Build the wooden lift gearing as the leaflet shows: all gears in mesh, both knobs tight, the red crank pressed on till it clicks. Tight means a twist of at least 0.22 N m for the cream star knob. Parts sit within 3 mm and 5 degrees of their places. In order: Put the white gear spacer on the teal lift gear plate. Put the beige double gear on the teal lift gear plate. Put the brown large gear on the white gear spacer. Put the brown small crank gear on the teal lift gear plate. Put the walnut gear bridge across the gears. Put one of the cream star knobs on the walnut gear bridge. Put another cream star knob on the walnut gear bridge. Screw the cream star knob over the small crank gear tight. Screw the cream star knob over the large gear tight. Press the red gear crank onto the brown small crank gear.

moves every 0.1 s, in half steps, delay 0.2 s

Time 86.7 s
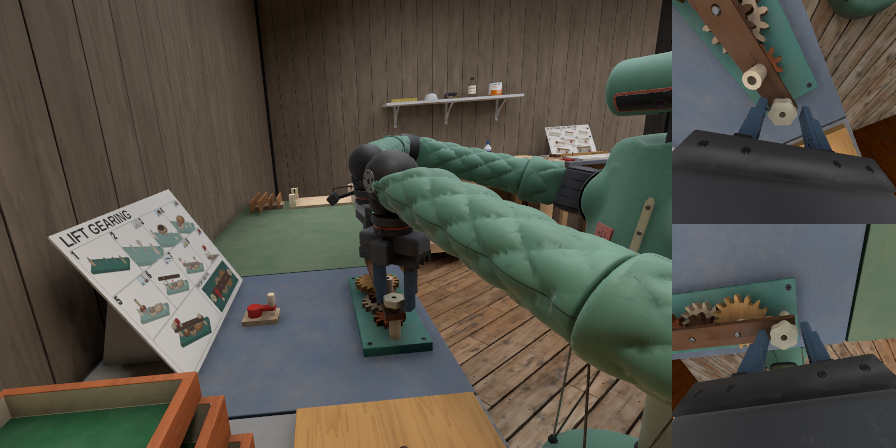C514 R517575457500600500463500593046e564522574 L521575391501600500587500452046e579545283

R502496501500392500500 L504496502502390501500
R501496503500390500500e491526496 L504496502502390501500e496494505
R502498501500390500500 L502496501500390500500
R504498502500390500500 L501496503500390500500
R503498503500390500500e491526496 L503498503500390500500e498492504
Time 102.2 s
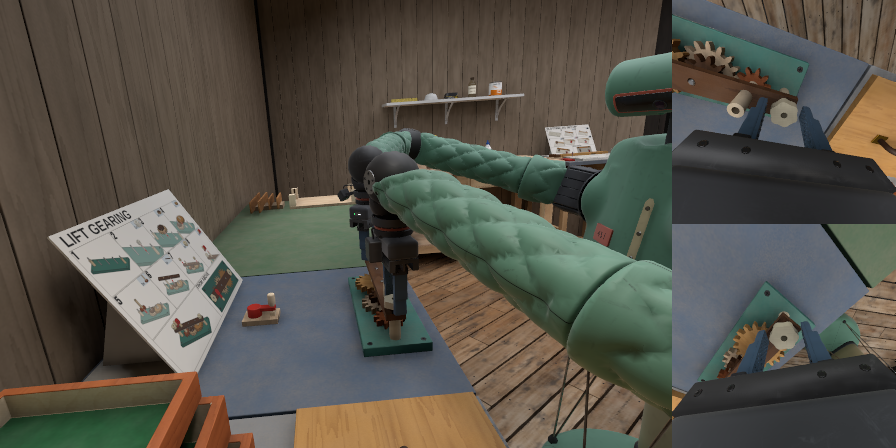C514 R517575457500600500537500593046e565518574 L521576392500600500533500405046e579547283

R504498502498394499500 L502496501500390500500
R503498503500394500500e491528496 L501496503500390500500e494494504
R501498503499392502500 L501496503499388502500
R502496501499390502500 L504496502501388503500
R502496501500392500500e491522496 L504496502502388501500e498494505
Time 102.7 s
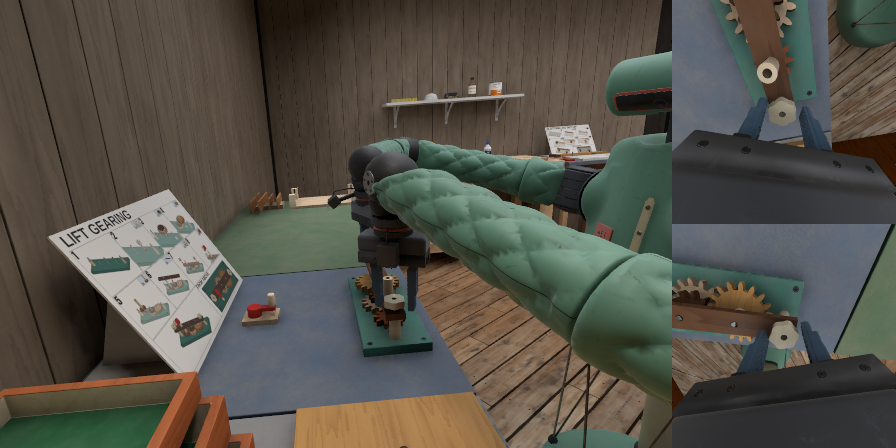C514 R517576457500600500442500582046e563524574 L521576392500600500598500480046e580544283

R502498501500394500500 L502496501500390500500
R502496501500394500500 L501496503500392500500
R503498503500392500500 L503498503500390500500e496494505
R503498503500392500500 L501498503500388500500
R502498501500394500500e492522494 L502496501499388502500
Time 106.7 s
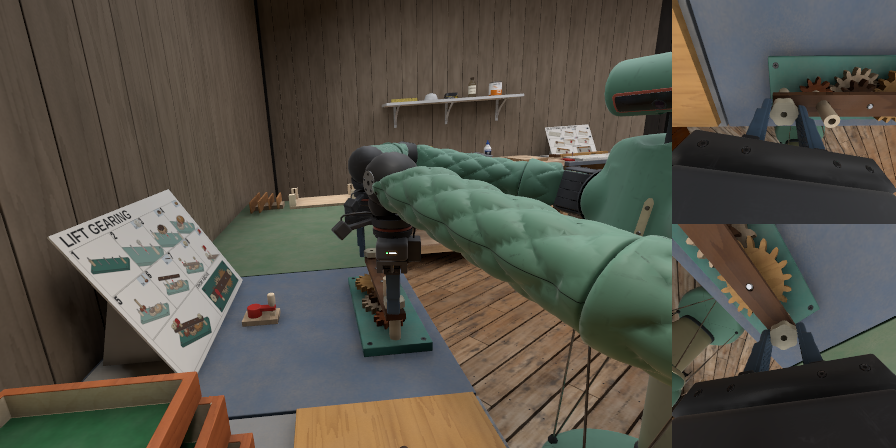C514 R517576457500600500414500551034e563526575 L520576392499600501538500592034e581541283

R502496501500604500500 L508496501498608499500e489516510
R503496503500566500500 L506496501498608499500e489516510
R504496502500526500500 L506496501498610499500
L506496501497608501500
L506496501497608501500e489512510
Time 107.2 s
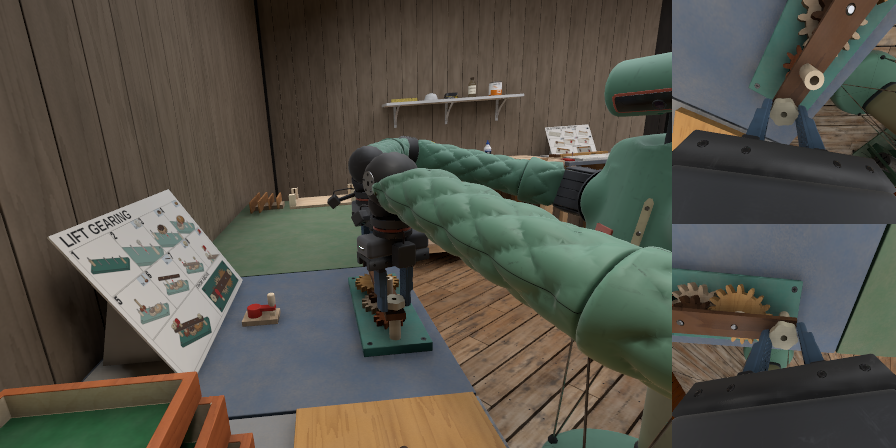C514 R517576457500600500465500594035e564522574 L521576392500600501599500517034e580544283

L506496501497610501500
L506496501498608499500
L506496501498610499500e492510508
L506496501498608499500
L506496501498610499500
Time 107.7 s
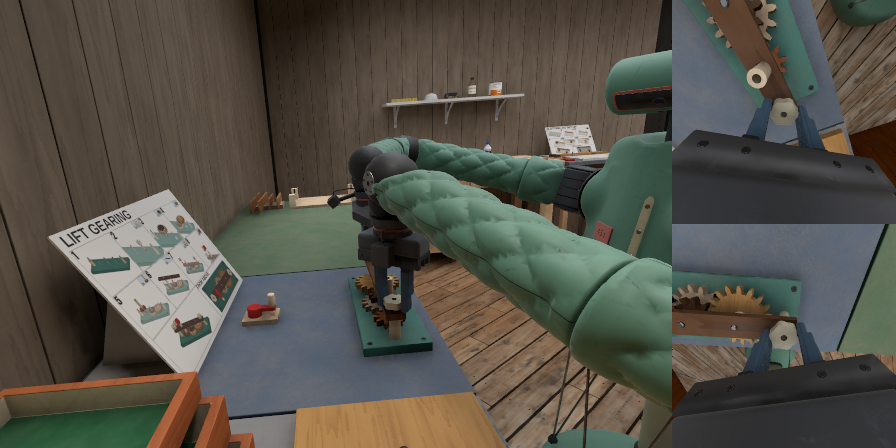C514 R517576457500600500466500594035e564522574 L521576392500600501567501426034e580546283

L506496501498604499500
L505496502498566499500
hold
hold
hold
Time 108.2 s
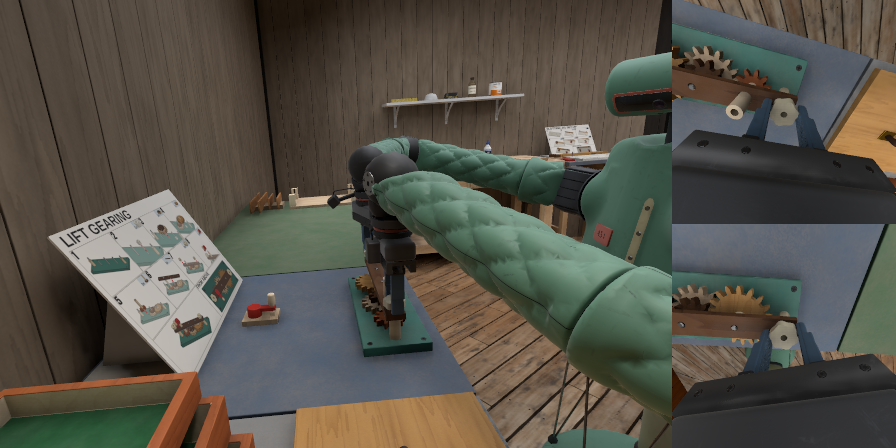C514 R517576457500600500466500594035e564522574 L521576392500600501506501400034e579549284

hold
L505496502500510500500
L505496502498546499500e492504508
L505496502498586499500
L504496502500604500500
L503496503500600500500e493512506
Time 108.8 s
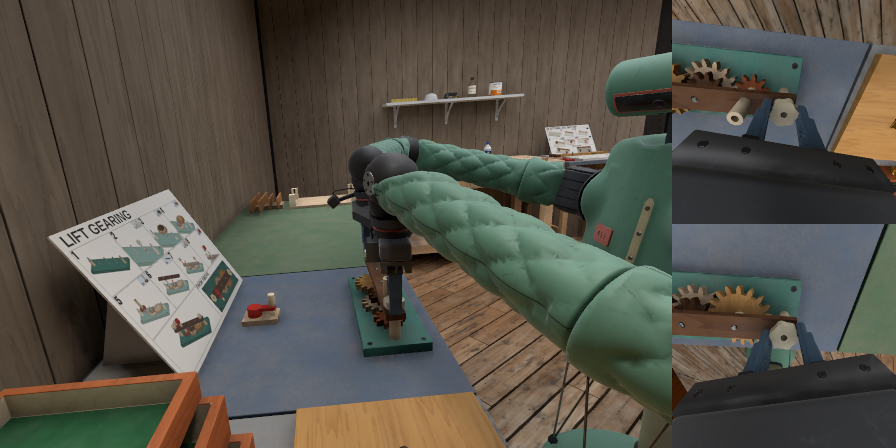C514 R517576457500600500466500594035e564522574 L521576391500600500474500403035e579549284

L503496503500566500504
hold
L502496505500506500504
hold
hold
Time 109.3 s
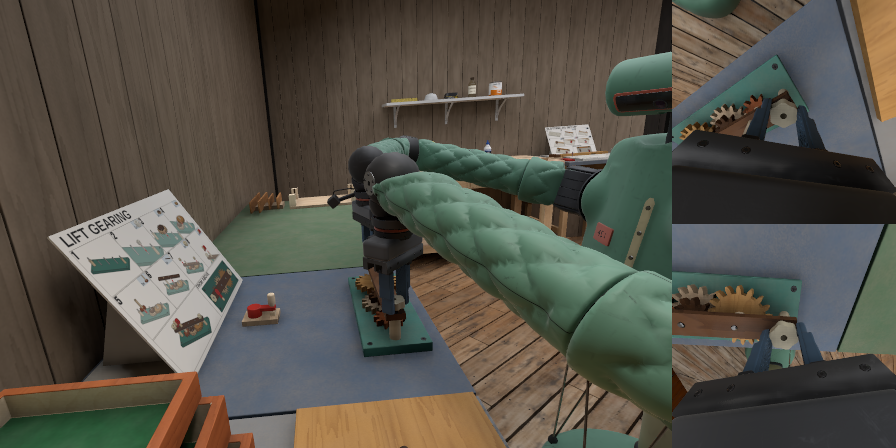C514 R517576457500600500466500594035e564522574 L521576391500600500433500426034e579550284

hold
hold
hold
R502496501500500500511 L502496505500502500512
L502494505
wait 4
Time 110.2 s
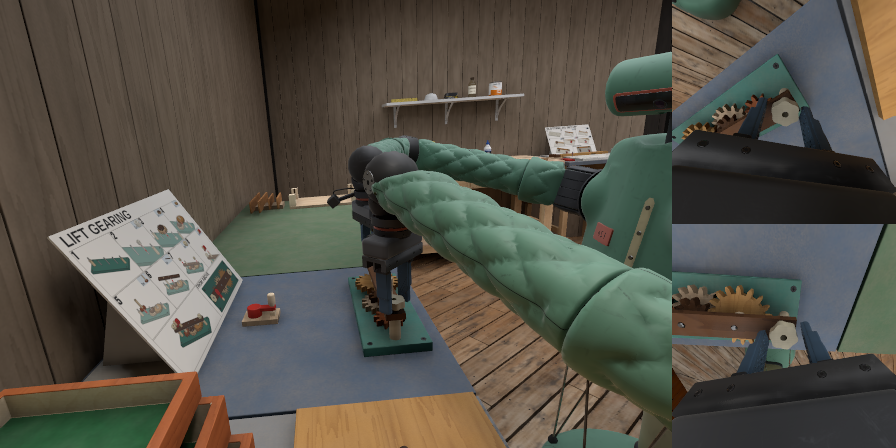C514 R517575457500600500466500594046e564522574 L521576392500600500432500426046e578550284

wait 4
R503498503
hold
hold
hold
R500482500499500502508 L504482502
R493466497498502504500 L506464496500496500500
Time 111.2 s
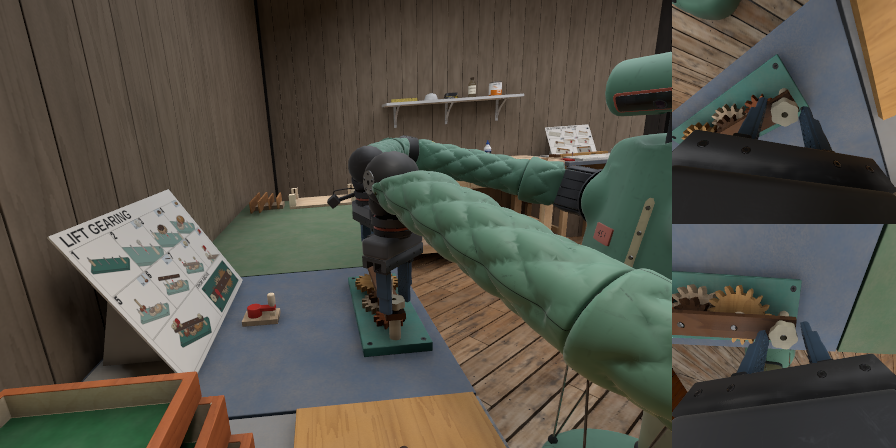C514 R517576457500600500466500594046e564522574 L521576392500600500432500426046e578550284

R473464486499504508500 L512450483500488500500
R450472474498506514500 L518446469500480500500e524460480
R427488461495508522500e475498458 L524454456500474500500e540450469
R415500456493510525500e471502452 L530458448499468502500e545468463
R410506456495510526500 L531464444500466500500e545486463
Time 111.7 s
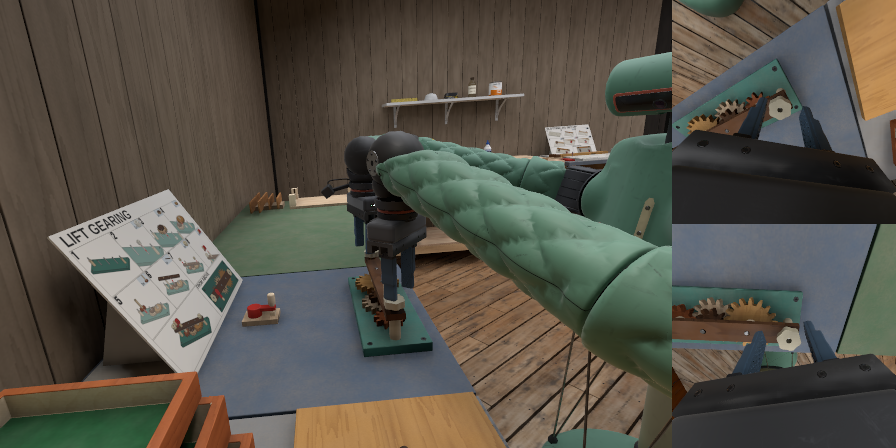C514 R509569452492600499470499595054e561519568 L524566386500600500441500419046e584541279

R408508455494510528500 L531468446500464500500
R405506454494510528500 L531464446500464500500
R410506456494510528500 L531464446500466500500
R410506456494510528500 L531464446500466500500
R408506455494510528500 L533464445500464500500
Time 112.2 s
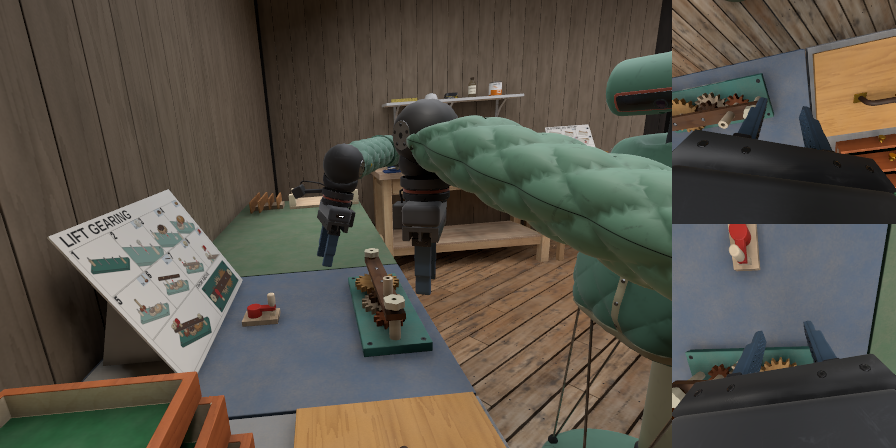C514 R484572439469595496479498598054e554520555 L532557371500600500470500405046e598538269

R410506456494510528500e472514435 L532464447500466500500
R412506457494510528500 L531464446498466499500
R418502462495510526500 L528468451498470499500
R429504467494508524500 L525472459500474500500e534498482
R452508479495506517500 L519478471500480500500e525496487
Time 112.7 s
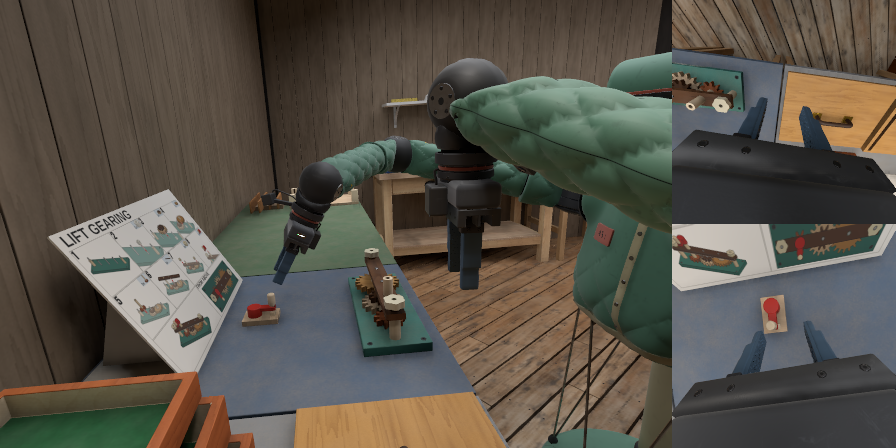C514 R459574427447585495489498599054e548522540 L540548355500600500502500400046e611537261

R474512491498504510500 L515482480500486500500
R489508500 L509490491500492500500
hold
hold
hold
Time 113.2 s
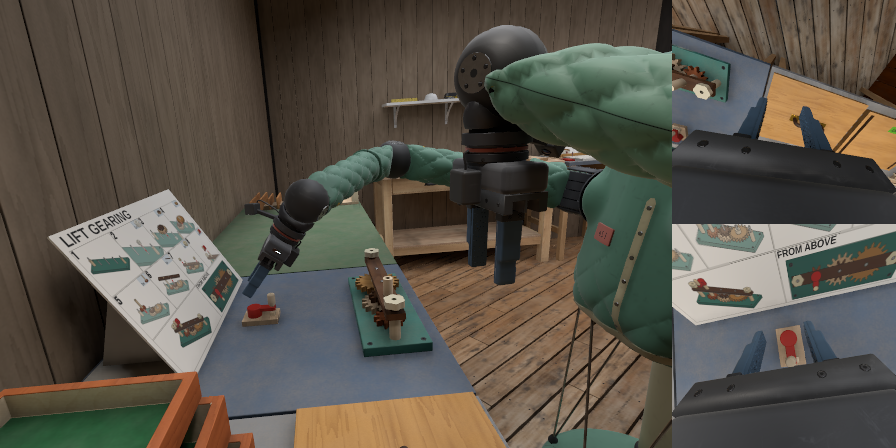C514 R450577422439579496493500600054e546524536 L543544349500600501516501401046e617536259

R502514501499502502500
R499532502499504502500
R498544504500504500500
R498542504
R501534503500502500500 L503496503
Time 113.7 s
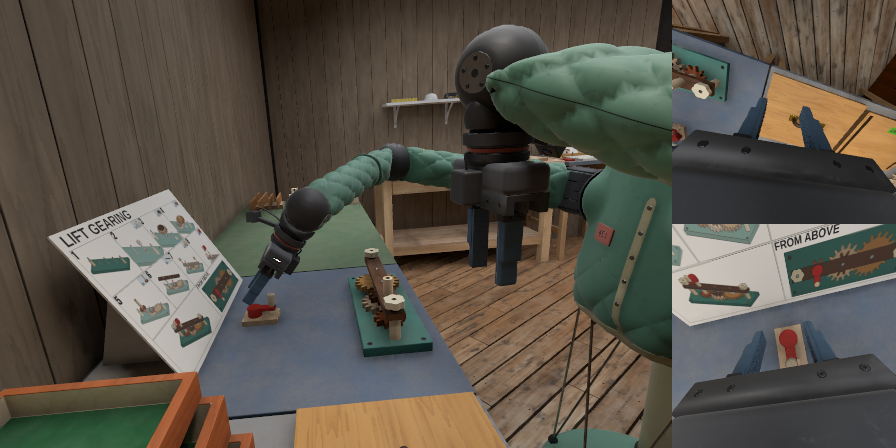C514 R449583422438578497495500600054e545528535 L543544349500600500516500401046e617536259

R504526502
R504514502
hold
hold
hold
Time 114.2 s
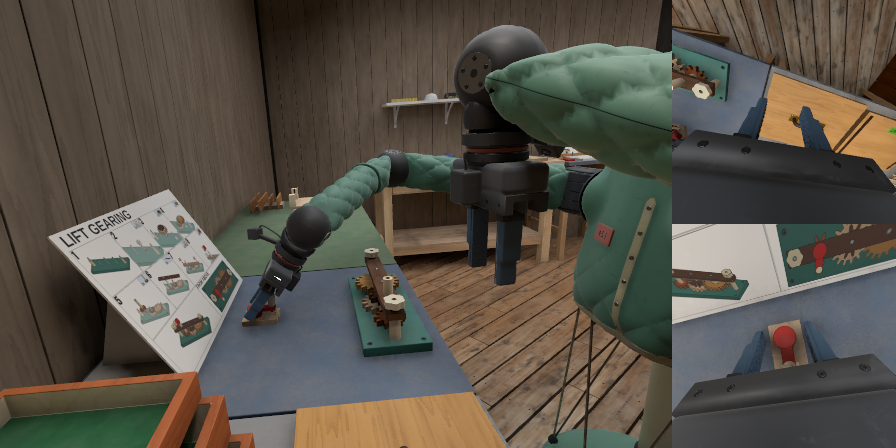C514 R449589422438578498496500600054e544531535 L543544349500600500516500401046e616536259

R502498501500500500460
R502498501500500500460
R501496503500500500460
R501496503500500500471
hold
R504496502
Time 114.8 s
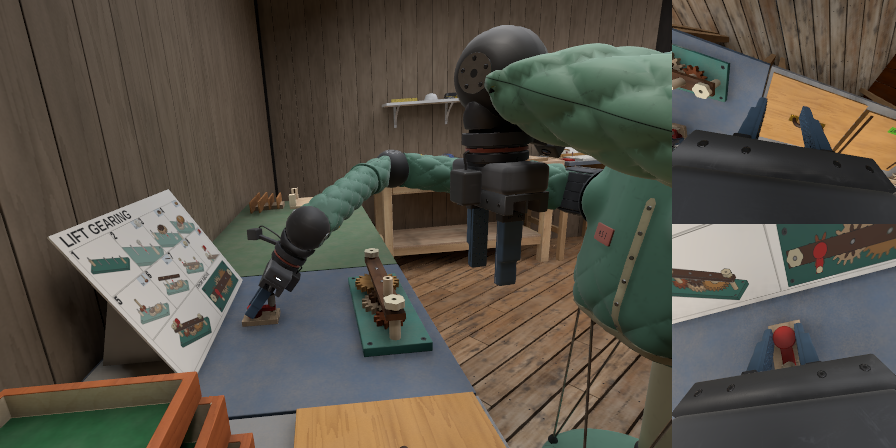C514 R449590422438579498496500600029e544531534 L543544349500600500516500401046e616536259

R504488502
R504472502
R516462498498500499500e501484492
R541462492499500497500
R566462483500500496500
R586464479501500494500
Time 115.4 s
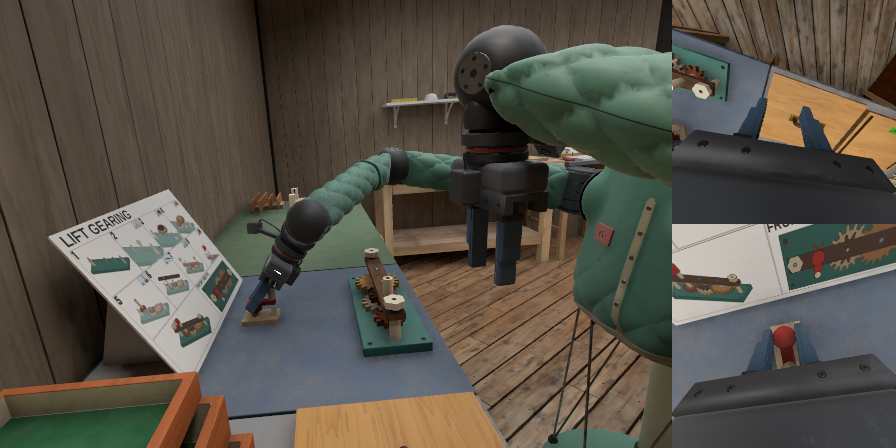C514 R451584422438579497496500600029e545527535 L543544349500600500516500401046e616536259

R593466478500500491500
R595466479500498489500
R595466479501500492500e504474491
R596468477501500492500
R596466477500500491500
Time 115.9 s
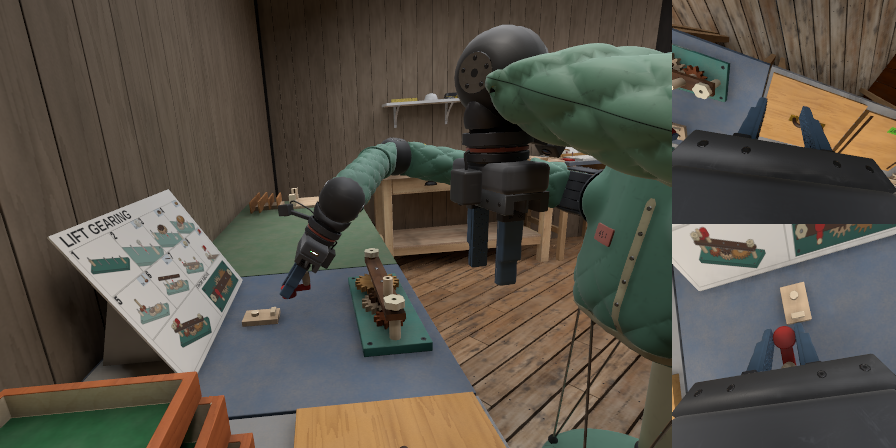C514 R474576416444583497495500600029e548519537 L543544349500600500516500401046e616536259

R593468478500500491500
R593468478500500491500
R596466477501498492500e503476479
R588468478501498492500e502476477
R581470481501500492500e499484478
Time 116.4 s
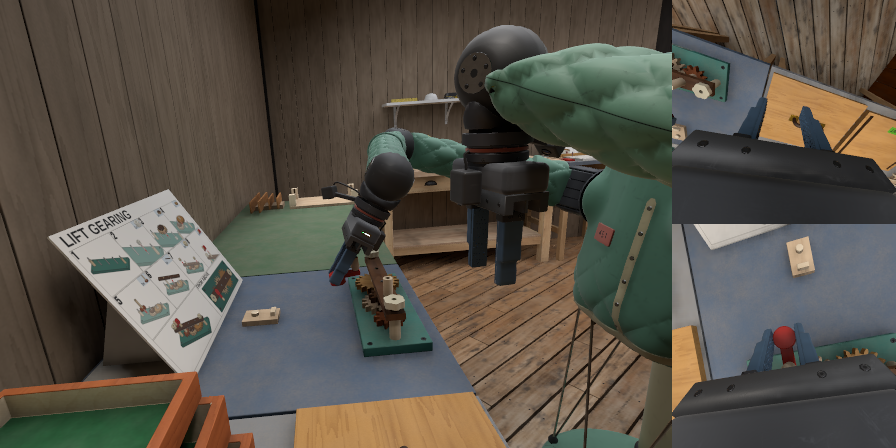C514 R499567409449586497495500600029e549512535 L543544349500600500516500401046e616536259

R564480484501500494500e497492481
R543492491500500496500
R523498497 L501496503
R511502500
hold
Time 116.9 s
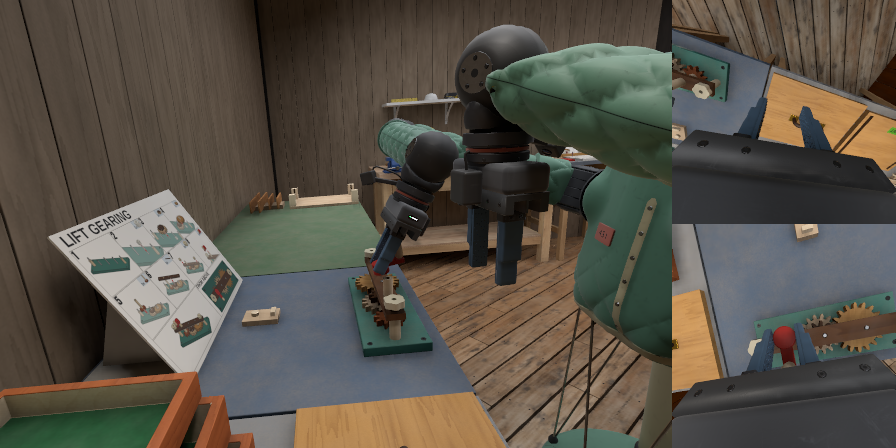C514 R516563405454589498494500600029e550508532 L543544349500600500516500401046e616536259

R504500502
hold
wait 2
R501502503500502500500
R503504503500504500500
R503506503
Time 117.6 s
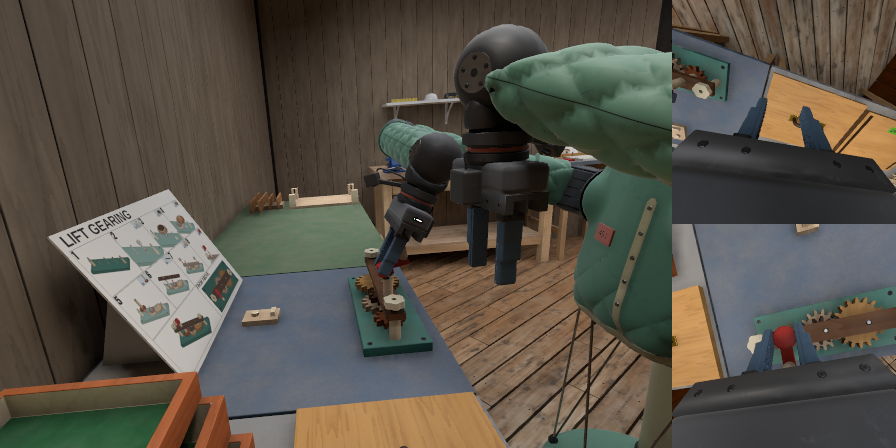C514 R517564405454589498495500600029e550508532 L543544349500600500516500401046e616536259

R503506503
R501506503
R502504501
R505500502
R510500502
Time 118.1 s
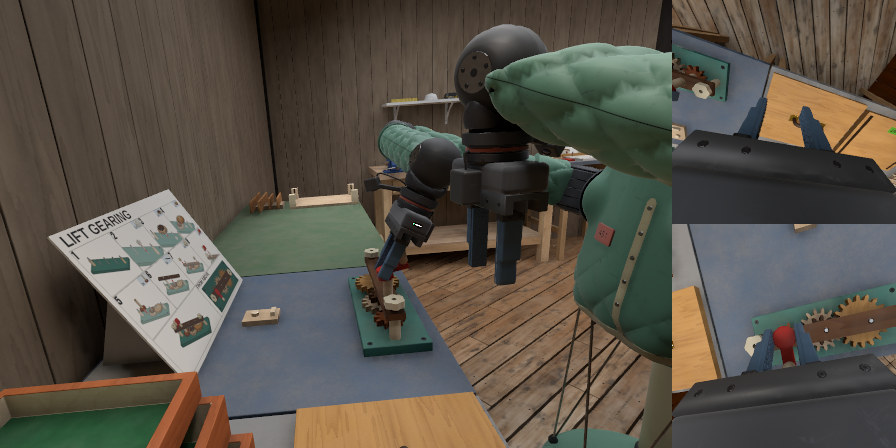C514 R517566405454589498496500600029e549509532 L543544349500600500516500401046e616536259

R510500502
R510500502
R505498502499500508500
R504496502498500514500
R503496503498500519500
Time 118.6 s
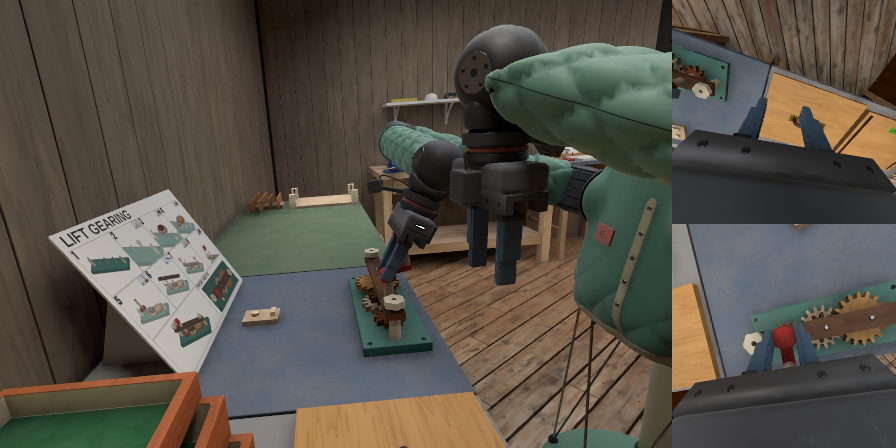C514 R518567405453588498496500600029e550509532 L543544349500600500516500401046e616536259

R501498503498500519500
R501498503499500517500
R502496501499500513500
hold
R502498501501500503500
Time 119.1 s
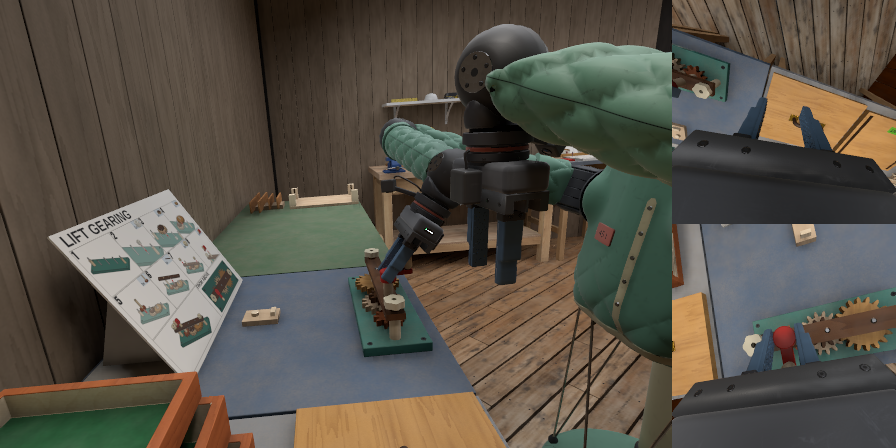C514 R518567405440580497496501600029e550507532 L543544349500600500516500401046e616536259

hold
hold
R503502503
R503506503
R501510503
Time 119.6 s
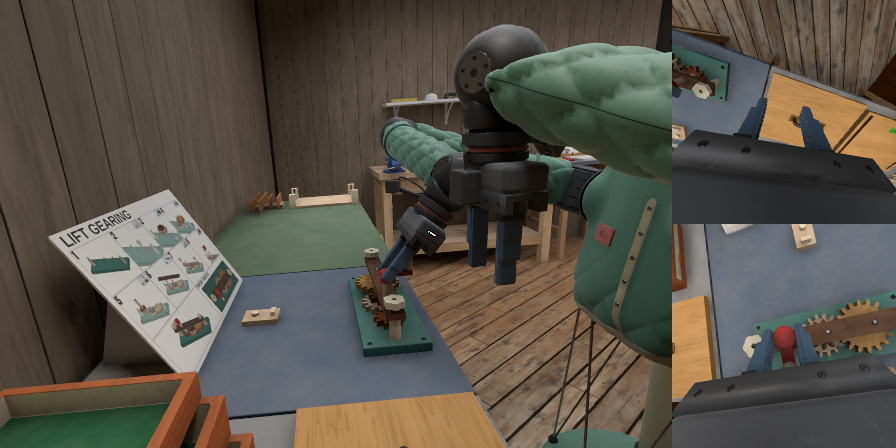C514 R518567405438578497496500600029e550507532 L543544349500600500516500401046e616536259

R502512501
R502516501e494512493
R502522501e493514490
hold
hold
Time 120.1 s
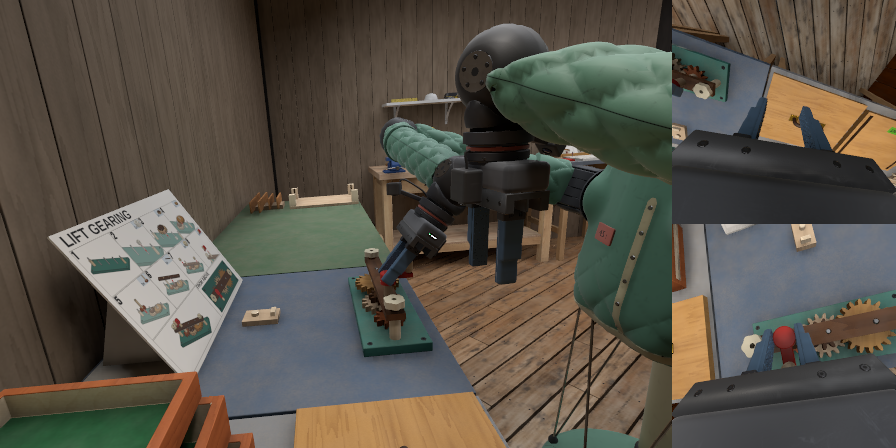C514 R518568405437578497496500600029e550507531 L543544349500600500516500401046e616536259

hold
R501512503
R501504503
R502496501
R502490501
R504488502
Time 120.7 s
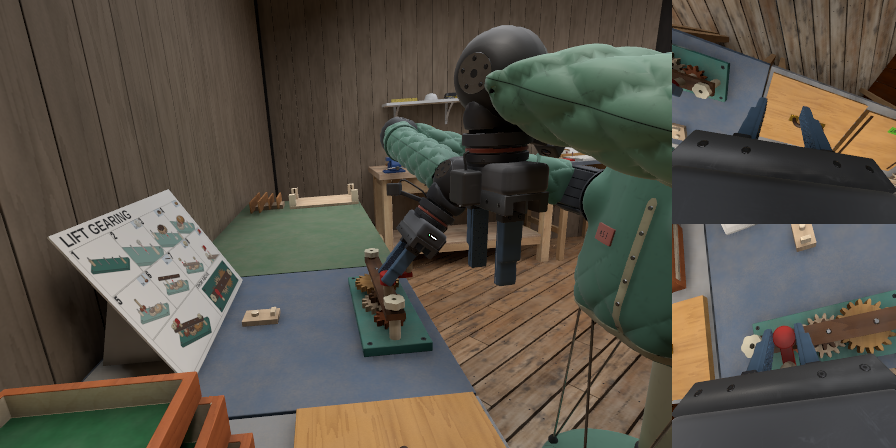C514 R518568405437578497496500600029e550507531 L543545349500600500516500401046e616536259

hold
hold
hold
hold
R504502502
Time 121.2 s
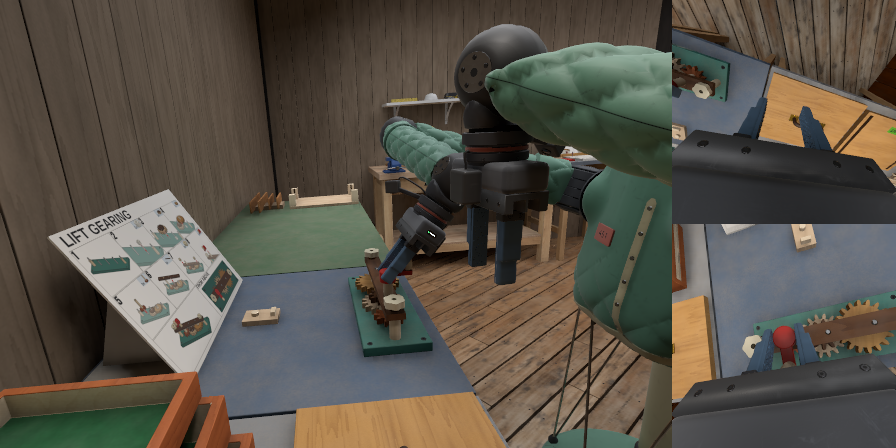C514 R518567405438578497496500600029e550507532 L543544349500600500516500401046e616536259

R504508502
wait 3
R501500503500500500514
hold
R501498503
hold
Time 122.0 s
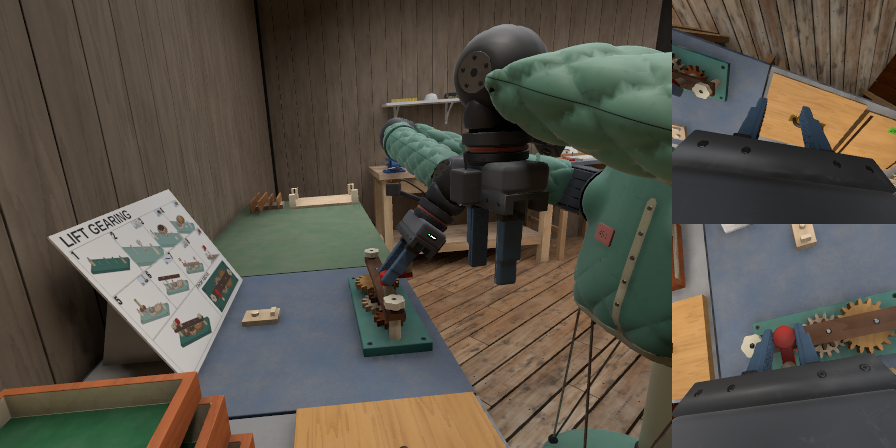C514 R518568405438578497496500600029e550508532 L543544349500600500516500401046e616536259

hold
R504496502
hold
hold
hold
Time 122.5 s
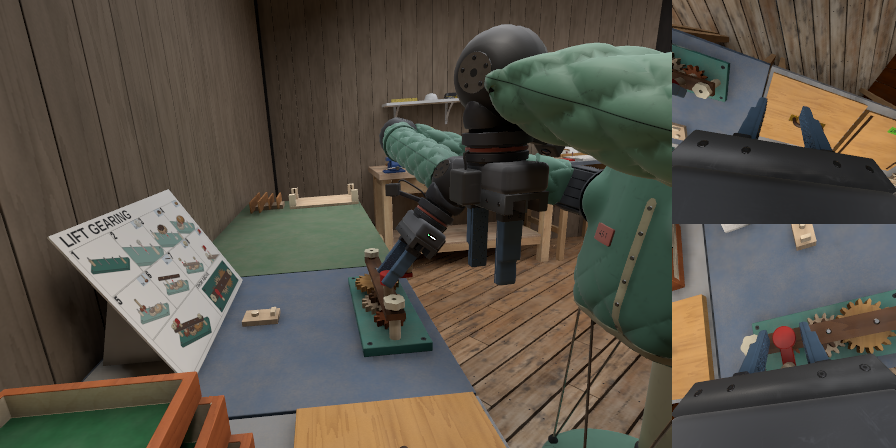C514 R518568405438578497496500600043e550508532 L543544349500600500516500401046e616536259

R502480501
R504460506
R513444525e514478522
R522440549e523474543
R530436570e529478563
R536440582e533484574
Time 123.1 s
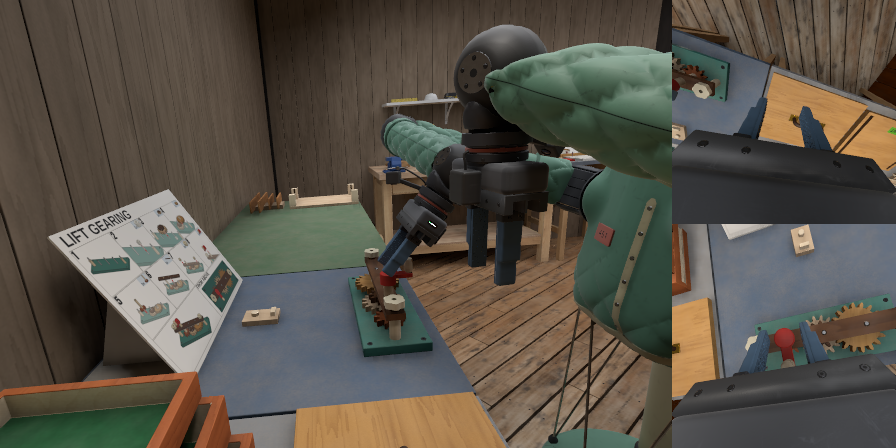C514 R520560409438578497496500600043e554502537 L543544349500600501516501401046e616536259

R538440587e539484581
R537442584e540486577
R535448579e538490572
R533454569e534496561
R524462554e527498547
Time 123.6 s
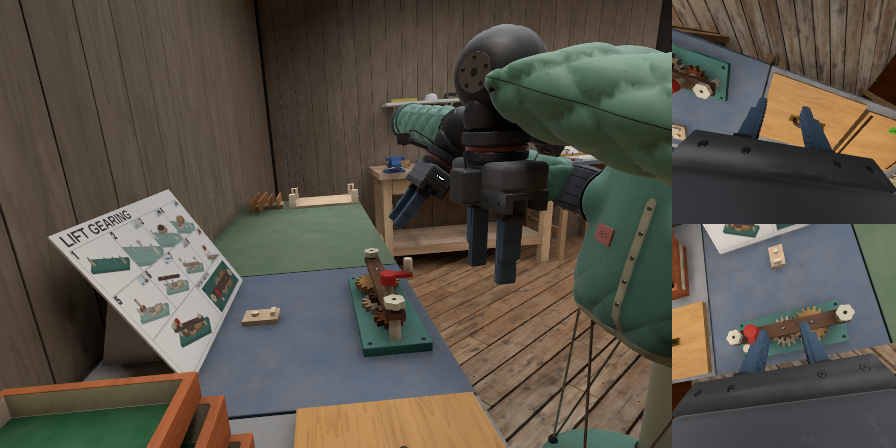C514 R529544430437578497496500600043e565496559 L543544349500600500516500401046e616536259

R515476535
R509486519
hold
hold
hold
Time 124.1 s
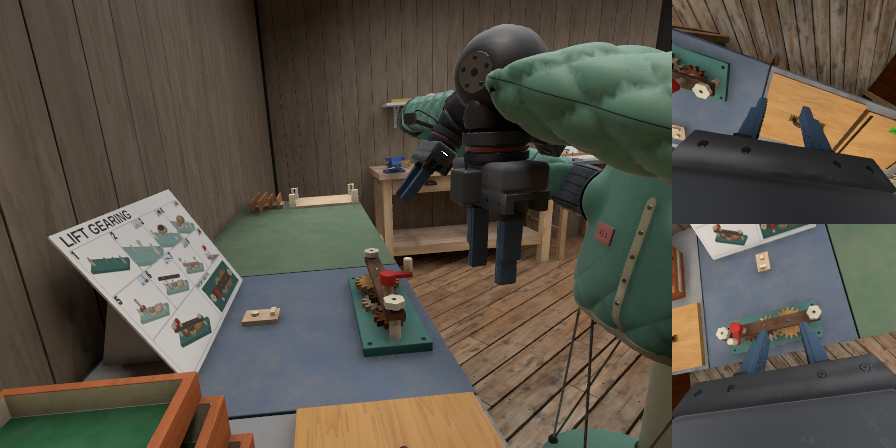C514 R533538440438578497496500600043e571495567 L543544349500600500516500401046e617536259

hold
hold
hold
hold
hold
